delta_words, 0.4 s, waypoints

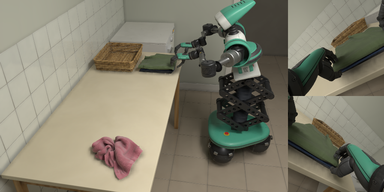R 252 983 2280, -49 87 10, -85 -50 19, 36, tips 15 22 124, 21 72 125, 4 72 125, -13 72 122, -27 75 109. L 204 979 2079, -50 86 10, 84 51 -18, 36, tips 15 -21 125, 21 -72 125, 4 -72 125, -13 -72 122, -28 -75 109. Base. Camera 1046, -2 52 86, 100 4 0

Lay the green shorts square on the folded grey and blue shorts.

R left 59 up 101 away 12 tipnear 4 tipright 18 open 1t500499500i500501500m500500500r500500500l500500500 L left 57 up 101 away 12 tipnear 4 tipright 18 close 1t500500500i500500500m500499500r500500500l500501500 B500500500
